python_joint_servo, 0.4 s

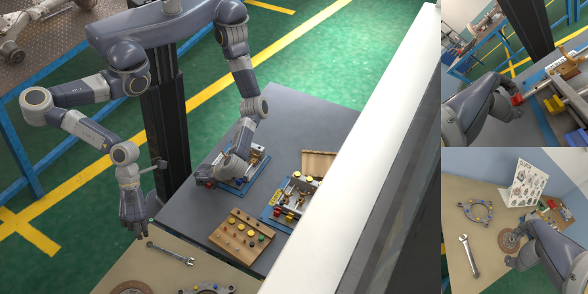R joints 92 92 -105 114 51 -55 66, 421 -420 222, 0 0 -100, 88 -47 0, 44, tips 16 17 124, 24 76 125, 6 76 126, -10 41 66, -21 39 60. L joints -10 34 -50 62 65 -100 -104, 282 -70 30, -10 2 -99, 93 36 -9, 36, tips 14 -21 125, 24 -72 126, 6 -72 126, -10 -40 66, -21 -39 59. Torso joints 619. Base. Camera 1199 -712 1358, -56 43 -71, 62 78 -2
right.servo_j([1.597, 1.610, -1.841, 1.990, 0.889, -0.962, 1.158])
right.gripper.move(0.044)
right.move_thumb(0.016, 0.017, 0.124)
right.move_index(0.024, 0.076, 0.125)
right.move_middle(0.006, 0.076, 0.126)
right.move_ring(-0.010, 0.041, 0.066)
right.move_little(-0.021, 0.039, 0.060)
left.servo_j([-0.177, 0.586, -0.866, 1.076, 1.130, -1.740, -1.813])
left.gripper.move(0.036)
left.move_thumb(0.014, -0.021, 0.125)
left.move_index(0.024, -0.072, 0.126)
left.move_middle(0.006, -0.072, 0.126)
left.move_ring(-0.010, -0.040, 0.066)
left.move_little(-0.021, -0.039, 0.059)
torso.move(0.619)
base.move(0.000, 0.000, 0.000)

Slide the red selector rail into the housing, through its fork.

right.servo_j([1.598, 1.610, -1.841, 1.991, 0.889, -0.962, 1.158])
right.move_thumb(0.015, 0.017, 0.124)
right.move_index(0.024, 0.075, 0.125)
right.move_ring(-0.010, 0.040, 0.065)
left.servo_j([-0.191, 0.605, -0.824, 0.962, 1.212, -1.760, -1.887])
left.move_thumb(0.015, -0.021, 0.125)
left.move_index(0.023, -0.073, 0.126)
